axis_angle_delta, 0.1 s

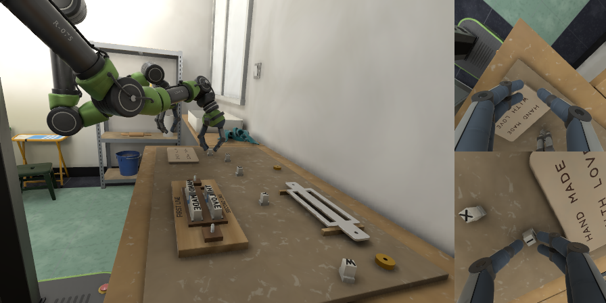R 572 173 847, -5 2 -100, -89 44 5, 21, tips 0 -20 146, 12 19 147, -12 18 147. L 407 290 896, 0 -1 -100, 83 56 0, 21, tips 0 20 146, 12 -19 147, -12 -18 147. Base. Camera 380 -706 1080, 28 92 -27, 96 -27 7

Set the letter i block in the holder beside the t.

right position: 0.0 0.0 -0.4; rotation: 0.55 -0.81 0.19 0.1; gripper: 2.1; thumb: 0.0 0.0 0.0; index: 0.0 0.0 0.0; middle: 0.0 0.0 0.0
left position: 0.0 0.0 0.0; gripper: 2.1; thumb: 0.0 0.0 0.0; index: 0.0 0.0 0.0; middle: 0.0 -0.1 0.0
base: 0.0 0.0 0.0
